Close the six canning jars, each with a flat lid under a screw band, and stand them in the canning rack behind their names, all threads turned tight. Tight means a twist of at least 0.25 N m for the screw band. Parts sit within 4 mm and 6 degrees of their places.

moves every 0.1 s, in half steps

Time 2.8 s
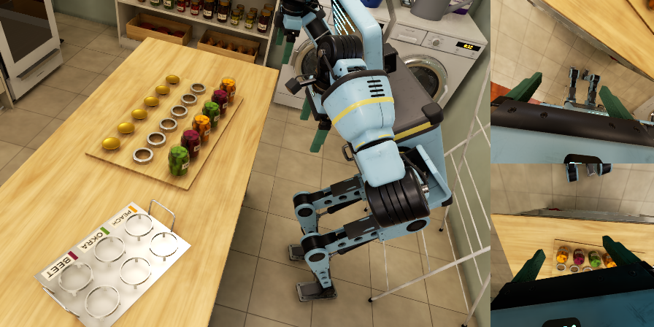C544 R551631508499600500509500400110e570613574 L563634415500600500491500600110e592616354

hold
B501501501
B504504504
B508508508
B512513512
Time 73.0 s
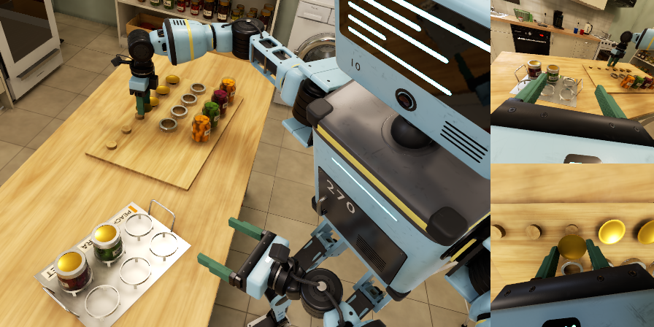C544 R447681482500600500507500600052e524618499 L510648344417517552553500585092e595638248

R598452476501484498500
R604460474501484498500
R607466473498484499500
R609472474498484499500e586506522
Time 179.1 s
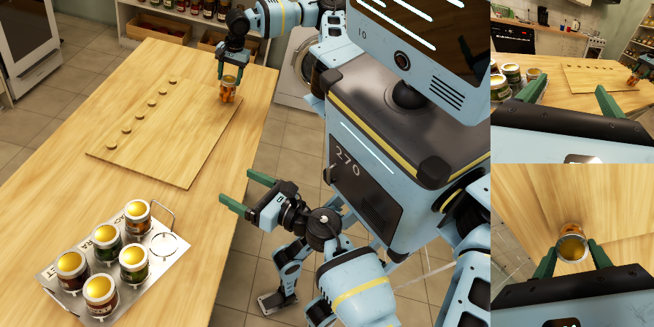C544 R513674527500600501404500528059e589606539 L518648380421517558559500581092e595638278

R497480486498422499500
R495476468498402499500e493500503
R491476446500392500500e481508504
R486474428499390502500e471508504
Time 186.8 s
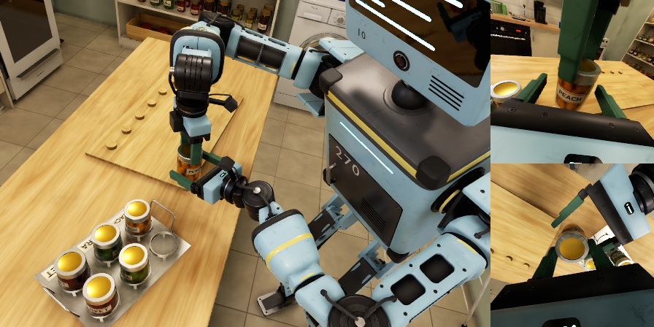C544 R491648400500600500551500414058e497609476 L490657401421517558559500581092e573646302

R500498493500416500500 L575472442e551482428
R496496481500442500500 L584470436e560480425
R492502458500456500500 L585472434e566480426
R484512431500452500500 L581472436e568478430
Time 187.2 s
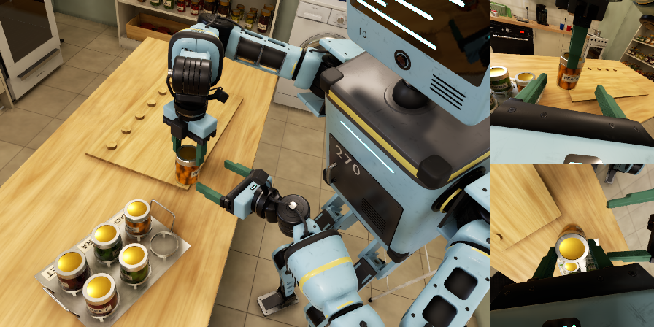C544 R491648397500600500583500444058e496609472 L505652390420517558559500581092e586642287

R478524411500444500500 L566476448e558478445
R477532398500442500500 L545484465e543484464
R478538401498442499500 L525490481e525490481
R478538411497442501500 Le510496492
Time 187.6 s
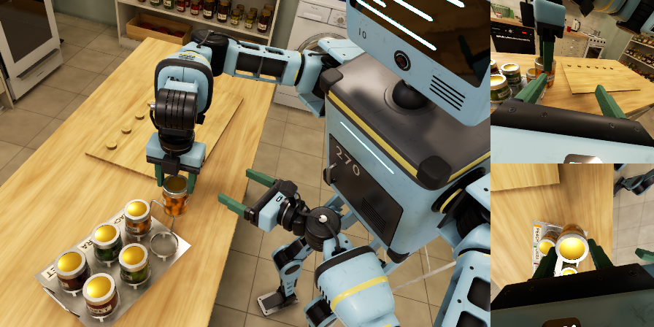C544 R486655375501600501599499488058e495611452 L518648380421517558559500581092e595638278

R483540428499442502500 L503500499
R488536446499442502500
R493530467500448500500
R496522485500460500500
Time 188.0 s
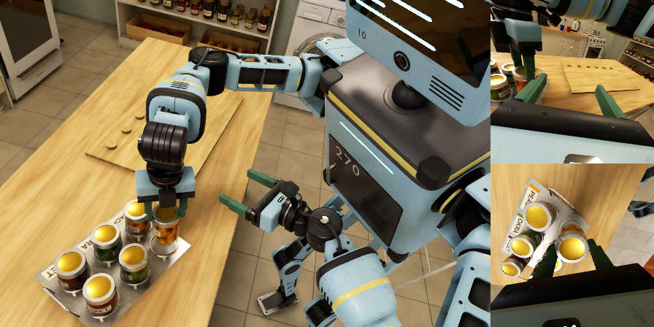C544 R483664363500600501596500529058e496616440 L519648380421517558559500581092e596638278

R498512496497474501500
hold
R501500503500498500500
hold
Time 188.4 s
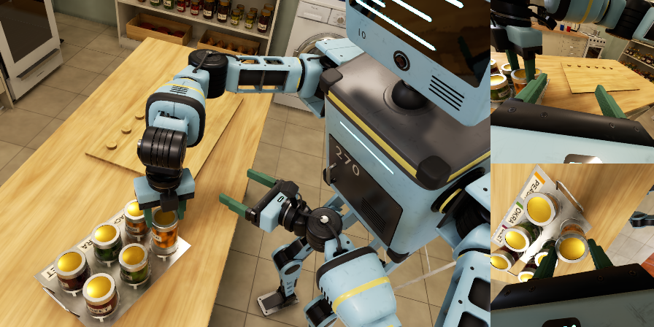C544 R483665363500600500591500540058e496617440 L519648380421517558559500581092e596638278

hold
hold
hold
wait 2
R499506497502500501500e502494494
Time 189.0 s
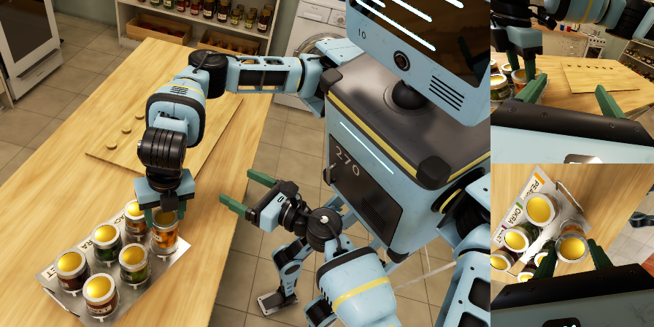C544 R483666363500600500592500540058e496617440 L519648380421517558559500581092e596638278

R498514496503500502500
R498516496
R498518499
R499520502
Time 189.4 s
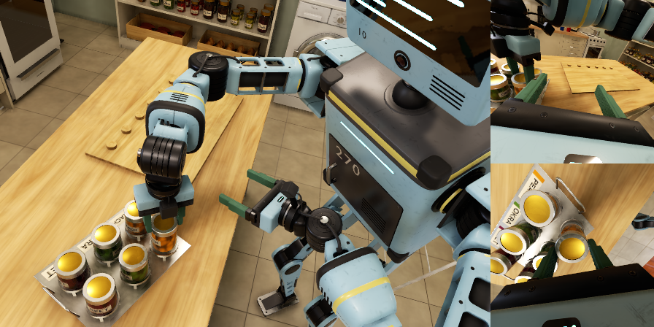C544 R483670362499600502591500540058e497617438 L519648380421517558559500581092e596638278

R501524503
R502524501
R500522500
R500518500
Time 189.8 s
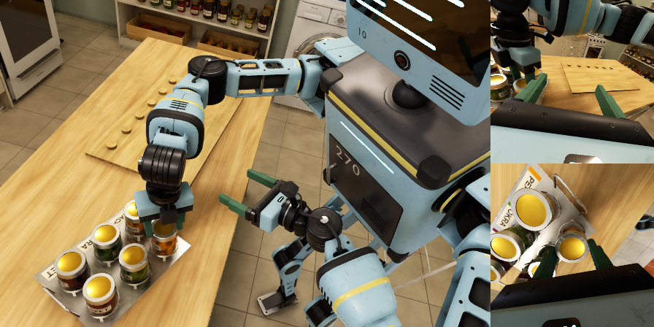C544 R483675362499600502592500540058e497620438 L519648380421517558559500581092e596638278

R500512500
hold
R500500500
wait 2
R500500500
R500504500503500499510
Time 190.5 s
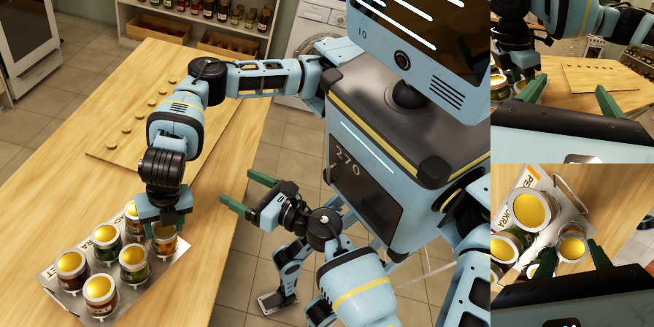C544 R483677362499600501591500540058e497621438 L519648380421517558559500581092e596638278

hold
hold
hold
R502498501
R502488501
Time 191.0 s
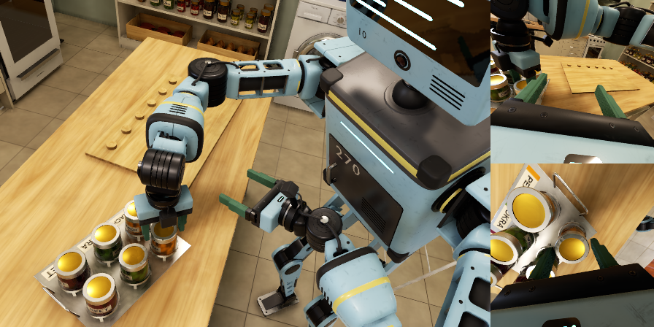C544 R483677362499600503591500540068e497622438 L519648380421517558559500581092e596638278

R500472500500500500522
R499444502
R497422505e499456509
R491410520
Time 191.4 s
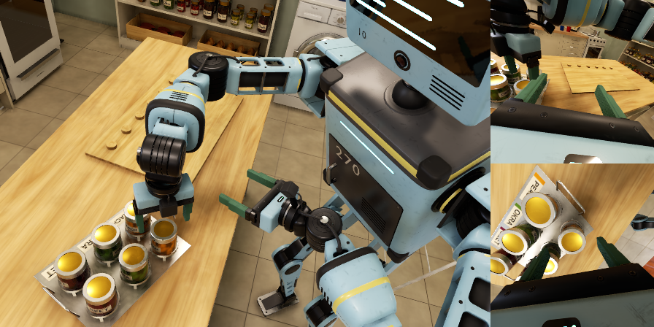C544 R483666363499600502591500540090e497616438 L519648380421517558559500581092e596638278

R485414540500500500500
R481430557
R480452566
R482474555
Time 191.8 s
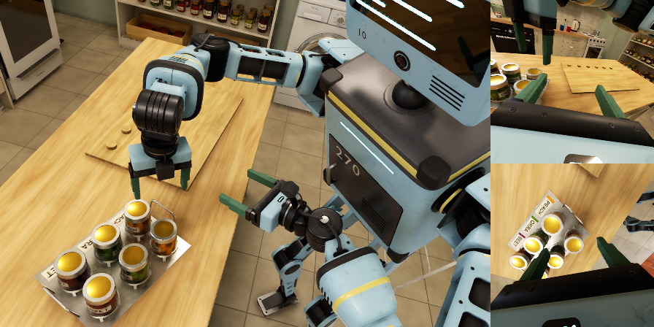C544 R479652372499600502592500540090e495609448 L519648380421517558559500581092e596638278

R488488535
R494498516
hold
hold
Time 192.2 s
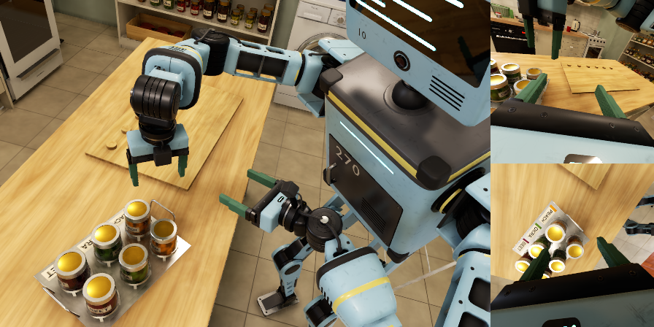C544 R477650379499600502591500540090e495609452 L519648380421517558559500581092e596638278

R500500500
hold
hold
hold
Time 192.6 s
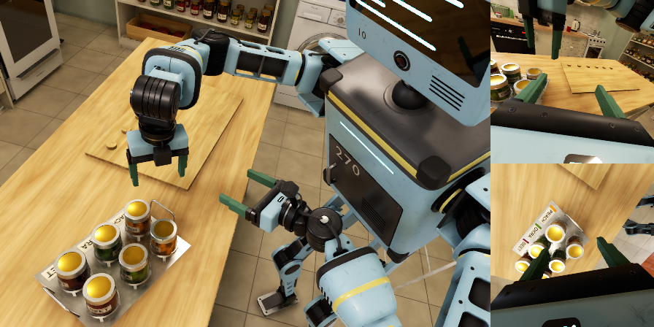C544 R477650379499600502591500540090e495609452 L519648380421517558559500581092e596638278

hold
hold
hold
hold
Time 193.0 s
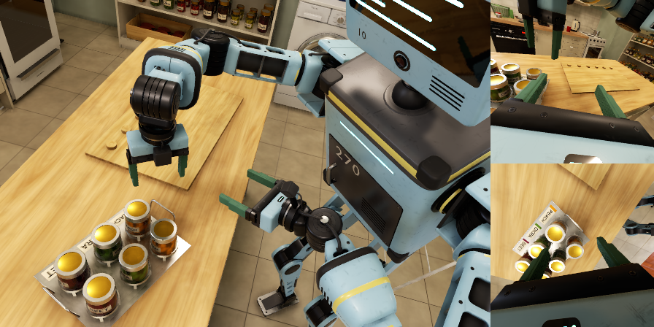C544 R477650379499600502591500540090e495609452 L519648380421517558559500581092e596638278

done
